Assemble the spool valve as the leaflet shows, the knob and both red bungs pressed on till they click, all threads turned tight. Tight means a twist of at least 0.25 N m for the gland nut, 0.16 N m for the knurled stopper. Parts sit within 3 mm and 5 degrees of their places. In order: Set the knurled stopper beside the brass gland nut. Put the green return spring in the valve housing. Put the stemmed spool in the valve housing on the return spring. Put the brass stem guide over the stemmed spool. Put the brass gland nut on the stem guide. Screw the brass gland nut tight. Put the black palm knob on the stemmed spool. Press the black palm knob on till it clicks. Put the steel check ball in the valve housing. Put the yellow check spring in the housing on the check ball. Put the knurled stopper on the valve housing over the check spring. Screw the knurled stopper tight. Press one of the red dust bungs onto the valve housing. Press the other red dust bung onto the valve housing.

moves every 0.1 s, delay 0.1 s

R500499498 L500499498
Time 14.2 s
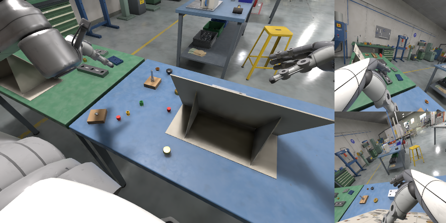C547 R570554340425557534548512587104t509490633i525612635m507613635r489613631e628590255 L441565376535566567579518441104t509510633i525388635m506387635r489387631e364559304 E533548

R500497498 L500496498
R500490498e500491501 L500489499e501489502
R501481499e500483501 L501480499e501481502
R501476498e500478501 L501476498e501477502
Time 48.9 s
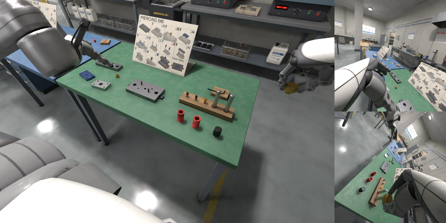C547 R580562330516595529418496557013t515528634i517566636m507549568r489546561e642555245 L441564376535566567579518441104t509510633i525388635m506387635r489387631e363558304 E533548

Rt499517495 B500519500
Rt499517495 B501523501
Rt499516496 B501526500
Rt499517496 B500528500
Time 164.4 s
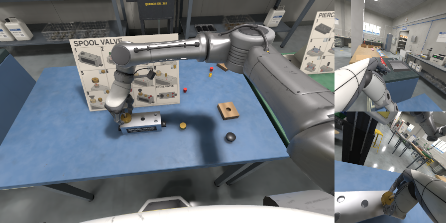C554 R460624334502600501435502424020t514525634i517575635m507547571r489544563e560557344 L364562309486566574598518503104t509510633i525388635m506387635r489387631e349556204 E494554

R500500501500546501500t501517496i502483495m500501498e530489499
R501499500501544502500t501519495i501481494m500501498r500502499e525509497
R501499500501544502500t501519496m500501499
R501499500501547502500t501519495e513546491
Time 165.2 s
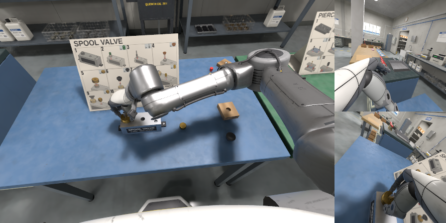C554 R460624335500600499416501554020t514525634i516574635m507548568r489547560e567579339 L364562310486566574598517503104t509510633i525388635m506387635r489387631e349556205 E494554

R502499502501547500500t501519495i503482495e461523493
R502499501501529500500t501520495
R501499500502510499500t501520495
Rt501521495i501484496
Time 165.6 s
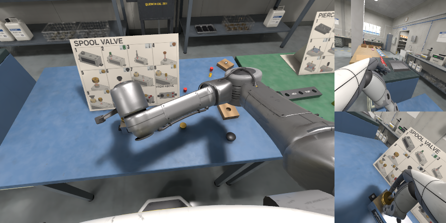C554 R460624335499600499457500590020t514524634i518573634m507548568r489547560e558586336 L364562310486566574598517503104t509510633i525388635m506387635r489387631e349556205 E494554

Rt501521495i501484496
R501499500500500499500t501516497i501488497
Rt500505499i501496499
R502499501500495499500t500499500i501500500
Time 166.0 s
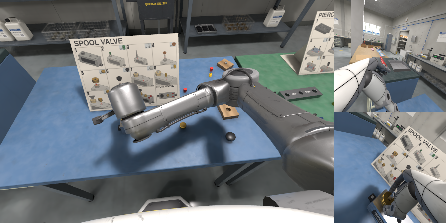C554 R460624335499600500458500591021t514524634i517573635m507548568r489547560e557585336 L364562310486566574598518503104t509510633i525388635m506387635r489387631e349556205 E494554

R501499500500478499500i501501500
R501500499500460500500i500501500e533478507
R501500498500451501500t500501500i500501500
R501499497499448501500t500501500
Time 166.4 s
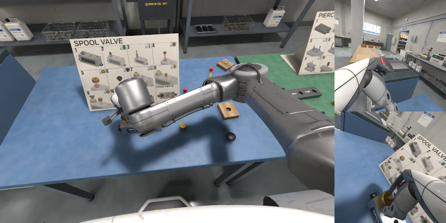C554 R460624335501600500432500573024t514521634i518575635m507548568r489547560e564581338 L364562310486566574598517503104t509510633i525388635m506387635r489387631e349556205 E494554

R501498497499448501500
R501498498499449501500
R501498498498452501500i500499499
R502497499498456501500e482454508
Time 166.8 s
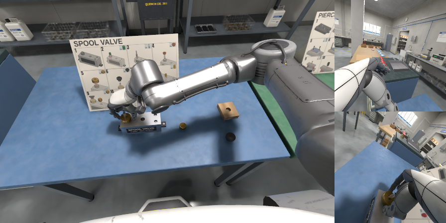C554 R460625334502600501400502495024t514522634i517576635m507548568r489547560e570557343 L364563309486566574598518503104t509510633i525388635m506387635r489387631e349556204 E494554

R502497500499458501500i500498499
R501497499499457501500
R501497497499455500500i501497500
R502497496499452500500i501496500
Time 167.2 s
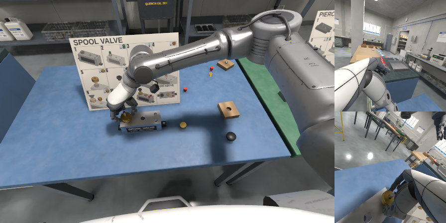C554 R460623334500600501423501436025t514522634i517577634m507548568r489547560e561553344 L364561309486566574598518503104t509510633i525388635m506387635r489387631e349556205 E494554

R502498497499449500500
R501498498499449500500i501496499e448505495
R501498499499457499500
R500498498499476499500i500497499
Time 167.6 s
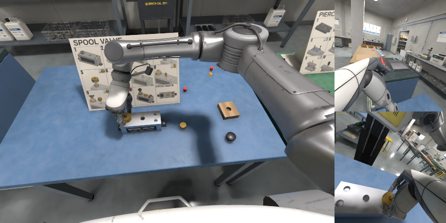C554 R461624334499600500486500401024t514522634i518575634m507548568r489547560e543558342 L364562309486566574598518503104t509510633i525388635m506387635r489387631e349556205 E494554

hold
hold
Ri500499500
R501499499t500506499i499499500m500499512r500497511
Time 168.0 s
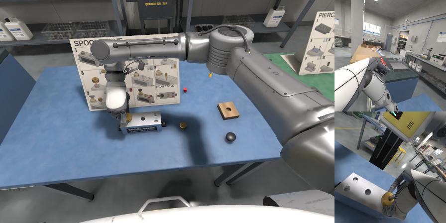C554 R461624334500600500499500400024t514521634i518574634m507548568r489547560e540558342 L364562309486566574598518503104t509510633i525388635m506387635r489387631e349556205 E494554

Rt501515498i500491499m500499509r500497508
Rt502522495i502484496m500500504r500499503
R501499499500501500500t501521495i502483495m500500497
Rt501520495i502483495
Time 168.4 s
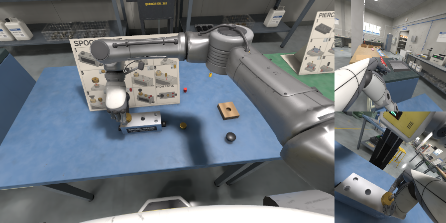C554 R461624334500600500499500400020t514524634i517574634m507547576r489544568e540558342 L364562309486566574598517503104t509510633i525388635m506387635r489387631e349556205 E494554

Rt500513498i500489498m500500497r500501497
Rt500509499i500493499m500500497
R501499498501501500500t500509499m500500497r500501497
R501499499501509500500t500510498m500500497r500501497
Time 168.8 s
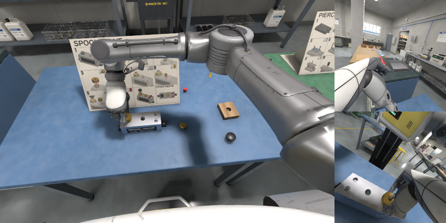C554 R461624334500600499498500400021t514524634i516574635m507547572r489545564e540558342 L364562309486566574598518503104t509510633i525388635m506387635r489387631e349556205 E494554

R501499499500527500500t500511498m500501498e523498504
R500500499500542501500t500510498m500501498
R500500500500549501500t500512498i502491498m500501499
R500499500500550501500t500514497i502488497e543489502
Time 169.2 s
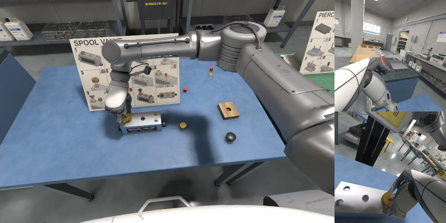C554 R461624334501600500454501411021t514524634i517574635m507548568r489546561e555556344 L364562309486566574598518503104t509510633i525388635m506387635r489387631e349556205 E494554

R500500501500547501500t500516496i502485496
R501500501501544501500t500518496i502483495
R501499501501542501500t500519495i502481494e523494499
R501499500500541502500t500520495i502480494e522519497 Le500500501
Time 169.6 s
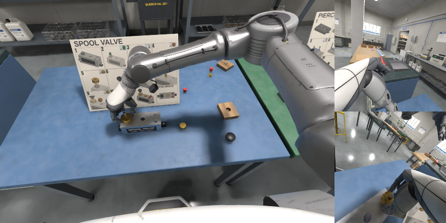C554 R460624334502600500411502455020t514525634i518574635m507548568r489546561e565550344 L364563309486566574598517503104t509510633i525388635m506387635r489387631e349556205 E494554

R501500500500543502500t500520495
R501500501501547501500t500520495
R501499501501551501500t500520495
R501499501502552501500t500520495
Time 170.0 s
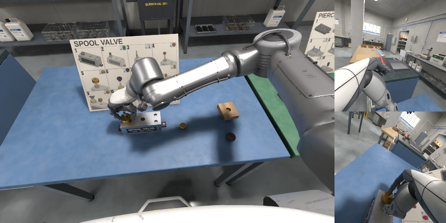C554 R460624334501600499404501528020t514525634i518574635m507548568r489546561e571569341 L364563309486566574598518503104t509510633i525388635m506387635r489387631e349556205 E494554

R502500502502552500500t500520495
R502500502501552499500t500520495e460528494
R502499501502542499500t500520495
R502499501502522499500t500521495
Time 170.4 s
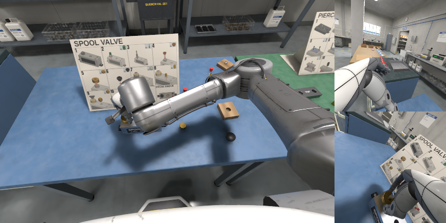C554 R460624335499600498444501583020t514525634i518573635m507548568r489546561e561580339 L364562310486566574598517503104t509510633i525388635m506387635r489387631e349556205 E494554

Rt500521495
Rt500521495
Rt500521495
R501499499500500500500t500521495
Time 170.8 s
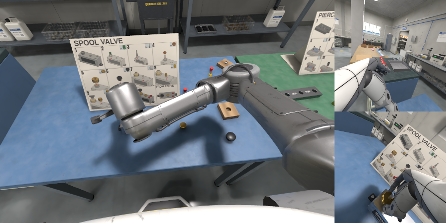C554 R460624335500600499460500592020t514524634i518573635m507548568r489546561e556582338 L364562310486566574598518503104t509510633i525388635m506387635r489387631e349556205 E494554

Rt500521495
Rt500521494
Rt500521494
R501499499t500521495
Rt500521495
Rt500521495
